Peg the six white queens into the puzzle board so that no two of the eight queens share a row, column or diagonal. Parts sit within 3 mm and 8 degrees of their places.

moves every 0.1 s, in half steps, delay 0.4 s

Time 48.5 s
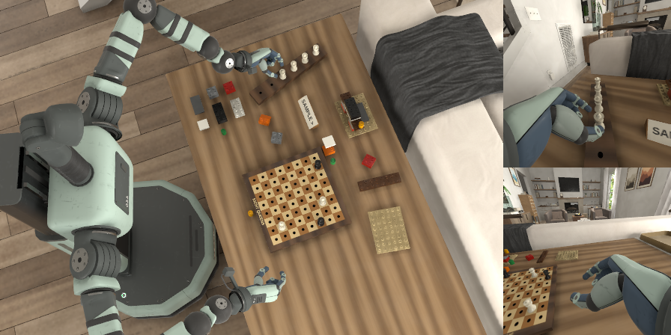C571 R475927321521565573596500473018t513518604i513561605m505536562r492533555e386881249 L476951482559575472457500410018t513482604i513439605m505464562r491466555e387869492

L498498499t500499500
Lt500495500i500503500
hold
Li499503500
L498498499t499496500i499503500
Li500503500
Lt500497500i500504500
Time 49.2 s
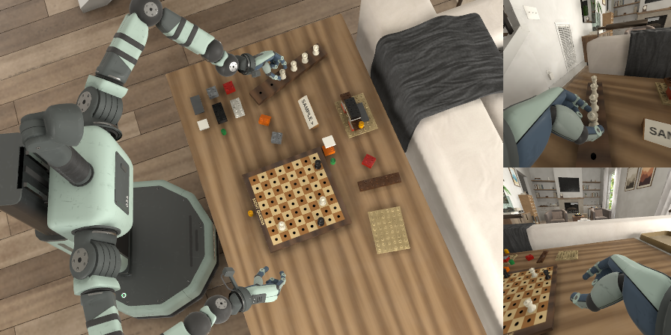C571 R475926321521565574596500473018t513518604i513561605m505536562r492533555e386882248 L478952482560575472457500410015t513480604i513441605m505464562r491466555e389870491

Lt500496500i500504500
Lt500496500
Lt500496500i500504500
Lt500499500i500502500
Lt501495498i501506498m500500499r500500499
Lt501491497i502509497m500500497r500500497
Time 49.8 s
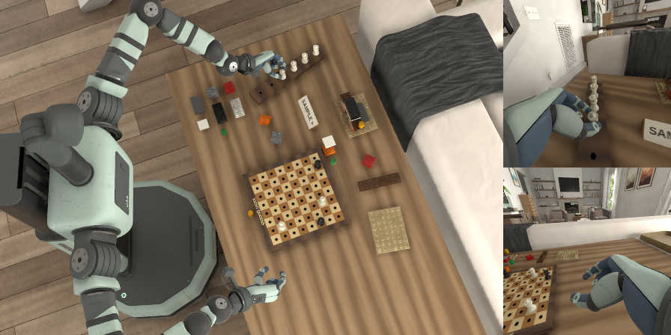C571 R475926321521565573596500473018t513518604i513561605m505536562r492533555e386882248 L478952482559575472457500410006t513474604i513446605m506464562r491466555e389869491

hold
Lt501490497i501509497m500500497
Lm500500497r500500498
Li501510497r500500498
L498496499t501490497m500500497r500500498
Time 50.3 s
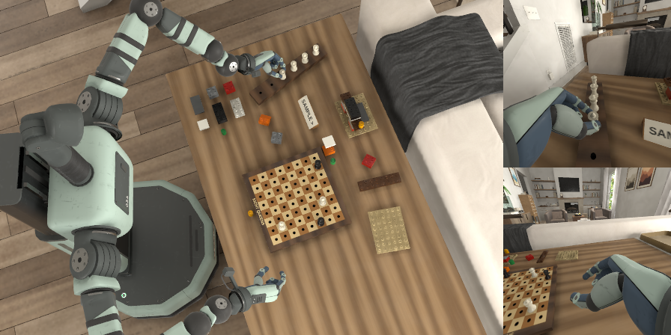C571 R475926321521565574596500473018t513518604i513561605m505536562r492533555e386882249 L478952482560575472457500410004t513472604i513448605m506464560r491466553e389869491

L498488499t501489497r500499498
L498476499m500500497r500499498
L496462499r500499498
L497448495
L495444471500502500500t501490497m500499499r500499498
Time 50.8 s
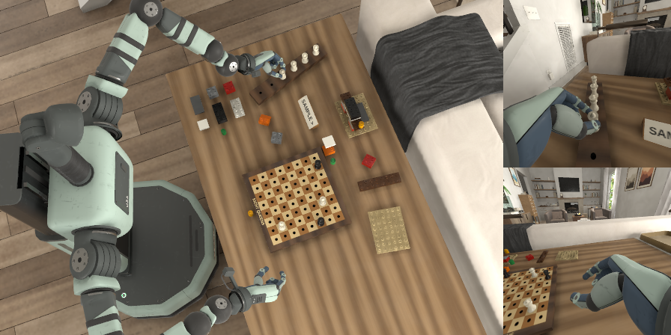C571 R475926321521565573596500473018t513518604i513561605m505536562r492533555e386882249 L478952482559575472457500410004t513472604i513448605m506463556r491466550e389869491

L492446441500506500500
L491464413500514500500
L491480396500524500500e522486484
L489494389500530500500
L489498389500534500500
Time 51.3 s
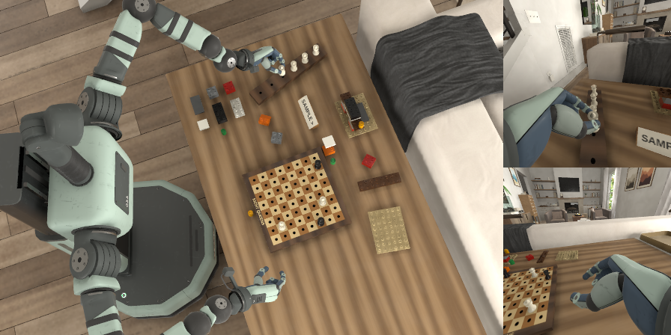C571 R475926321521565573596500473018t513518604i513561605m505536562r492533555e386882248 L477941477559575471456500410004t513472604i513448605m506463553r491465547e386863490

L490500389500538500500
L491500389500540500500
L489498393500540500500
L490498398500538500500
L492498396500540500500
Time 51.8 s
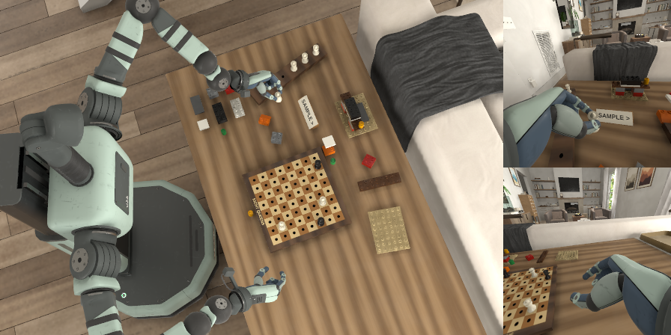C571 R475926321521565573596500473018t513518604i513561605m505536562r492533555e386882249 L474937449550575457435500424004t513472604i513448605m506463553r491464547e392859486

L491500394499540502500e539502471
L491498394500538500500
L490498391498538499500
L491498389498536499500
L489500387500534500500
